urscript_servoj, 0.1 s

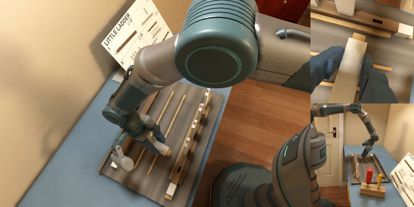R joints -25 73 73 9 58 7, 509 262 88, -42 -6 -91, -21 98 3, 33. Torso joints 415. Base. Camera 301 380 800, 41 -32 -85, -75 -66 -11
servoj([-0.4437, 1.2682, 1.2815, 0.1485, 1.0129, 0.1186])
rq_move(160)
set_torso([0.415])
set_base([0.000, 0.000, 0.0000])

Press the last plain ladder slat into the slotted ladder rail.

servoj([-0.4678, 1.1438, 1.5102, 0.1864, 0.7515, 0.1234])
rq_move(199)
